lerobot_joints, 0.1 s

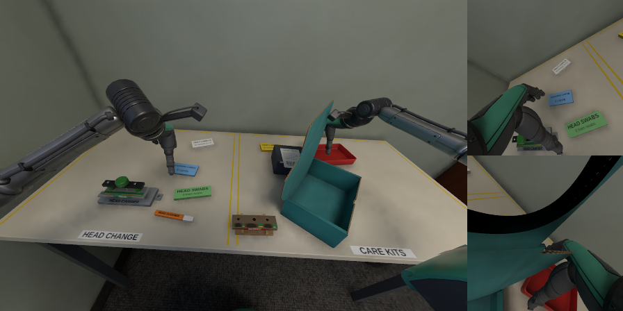R joints 64 80 -54 83 80 -54 7, 562 -516 926, 1 0 -100, 100 -7 1, 96, tips 15 -12 123, 21 106 124, 4 106 125, -13 107 122, -28 104 102. L joints 77 30 -61 110 42 -98 63, 529 47 983, 0 0 -100, -100 0 0, 96, tips 15 12 123, 21 -106 124, 4 -106 125, -13 -107 122, -28 -104 102. Torso joints 224. Base. Head -15 32. Camera 151 -24 1284, 73 -23 -64, -26 -96 4
{"right_j1.pos": 64.4, "right_j2.pos": 79.6, "right_j3.pos": -53.7, "right_j4.pos": 83.4, "right_j5.pos": 79.6, "right_j6.pos": -54.5, "right_j7.pos": 6.8, "right_grip.pos": 100, "right_thumb_x.pos": 15.0, "right_thumb_y.pos": -12.0, "right_thumb_z.pos": 123.1, "right_index_x.pos": 21.1, "right_index_y.pos": 105.7, "right_index_z.pos": 124.2, "right_middle_x.pos": 4.0, "right_middle_y.pos": 106.3, "right_middle_z.pos": 125.3, "right_ring_x.pos": -12.5, "right_ring_y.pos": 106.7, "right_ring_z.pos": 121.6, "right_little_x.pos": -28.2, "right_little_y.pos": 104.4, "right_little_z.pos": 102.2, "left_j1.pos": 77.1, "left_j2.pos": 29.8, "left_j3.pos": -60.7, "left_j4.pos": 109.6, "left_j5.pos": 42.2, "left_j6.pos": -98.2, "left_j7.pos": 62.7, "left_grip.pos": 100, "left_thumb_x.pos": 15.1, "left_thumb_y.pos": 12.0, "left_thumb_z.pos": 123.1, "left_index_x.pos": 21.1, "left_index_y.pos": -105.7, "left_index_z.pos": 124.2, "left_middle_x.pos": 4.0, "left_middle_y.pos": -106.2, "left_middle_z.pos": 125.3, "left_ring_x.pos": -12.5, "left_ring_y.pos": -106.9, "left_ring_z.pos": 121.6, "left_little_x.pos": -28.1, "left_little_y.pos": -104.4, "left_little_z.pos": 102.2, "t1.pos": 224.1, "forward.pos": 0.0, "left.pos": 0.0, "turn_left.pos": 0.0, "pan.pos": -15.4, "tilt.pos": 31.8}

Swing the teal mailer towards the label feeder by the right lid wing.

{"right_j1.pos": 64.5, "right_j2.pos": 79.5, "right_j3.pos": -53.7, "right_j4.pos": 83.5, "right_j5.pos": 79.3, "right_j6.pos": -54.6, "right_j7.pos": 7.1, "right_grip.pos": 100, "right_thumb_x.pos": 14.9, "right_thumb_y.pos": -12.0, "right_thumb_z.pos": 123.1, "right_index_x.pos": 21.1, "right_index_y.pos": 105.6, "right_index_z.pos": 124.3, "right_middle_x.pos": 3.9, "right_middle_y.pos": 106.3, "right_middle_z.pos": 125.3, "right_ring_x.pos": -12.6, "right_ring_y.pos": 106.7, "right_ring_z.pos": 121.6, "right_little_x.pos": -28.2, "right_little_y.pos": 104.3, "right_little_z.pos": 102.2, "left_j1.pos": 77.1, "left_j2.pos": 30.0, "left_j3.pos": -60.6, "left_j4.pos": 109.7, "left_j5.pos": 42.2, "left_j6.pos": -98.1, "left_j7.pos": 62.6, "left_grip.pos": 100, "left_thumb_x.pos": 15.1, "left_thumb_y.pos": 12.0, "left_thumb_z.pos": 123.1, "left_index_x.pos": 21.1, "left_index_y.pos": -105.7, "left_index_z.pos": 124.2, "left_middle_x.pos": 4.0, "left_middle_y.pos": -106.2, "left_middle_z.pos": 125.3, "left_ring_x.pos": -12.5, "left_ring_y.pos": -106.9, "left_ring_z.pos": 121.6, "left_little_x.pos": -28.1, "left_little_y.pos": -104.4, "left_little_z.pos": 102.2, "t1.pos": 224.1, "forward.pos": 4.4, "left.pos": 6.1, "turn_left.pos": 0.4, "pan.pos": -15.4, "tilt.pos": 31.8}
